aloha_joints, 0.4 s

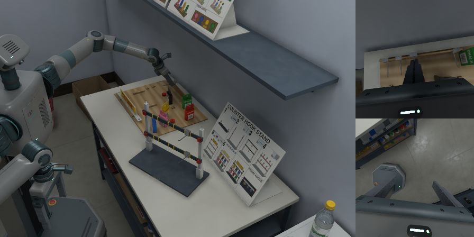R joints 102 83 -77 137 -71 105 -123, 354 -407 1014, 0 0 -100, 0 -100 0, 128. L joints 102 80 -119 78 -103 50 -139, 601 776 832, 39 27 -88, 58 -82 1, 2. Torso joints 635. Base. Camera 876 -1140 1999, -10 80 -60, 99 12 0
[1.774, 1.389, -2.081, 1.359, -1.796, 0.873, -2.418, 0.02, 1.774, 1.451, -1.343, 2.396, -1.231, 1.839, -2.146, 1.00, 0.635, 0.000, 0.000, 0.000]

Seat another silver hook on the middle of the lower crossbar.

[1.980, 1.424, -2.043, 1.594, -1.886, 1.162, -2.256, 0.00, 1.774, 1.450, -1.343, 2.395, -1.230, 1.839, -2.147, 1.00, 0.635, 0.000, 0.000, 0.000]
